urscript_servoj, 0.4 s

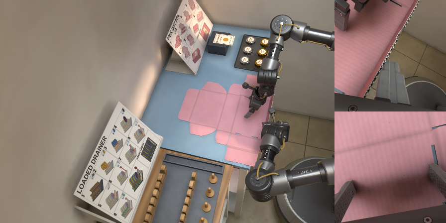R joints 93 14 -116 107 -66 -24 2, 525 -117 857, 34 0 -94, -1 -100 0, 110. L joints 74 27 -94 128 -46 -32 -81, 402 -10 908, 19 -64 -74, -96 -29 0, 0. Torso joints 738. Base. Camera 440 916 2382, 27 -49 -83, -94 -30 -13
servoj([1.6213, 0.2494, -2.0162, 1.8708, -1.1543, -0.4210, 0.0382]) # right
rq_move(0) # right
servoj([1.2914, 0.4766, -1.6363, 2.2325, -0.8028, -0.5545, -1.4195]) # left
rq_move(255) # left
set_torso([0.738])
set_base([0.000, 0.000, 0.0000])

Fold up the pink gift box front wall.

servoj([1.6092, 0.2533, -2.0199, 1.8588, -1.1412, -0.4156, 0.0171]) # right
servoj([1.2885, 0.4808, -1.6145, 2.0529, -0.7591, -0.4237, -1.5525]) # left
rq_move(254) # left
set_torso([0.736])
set_base([0.000, 0.000, -0.0001])
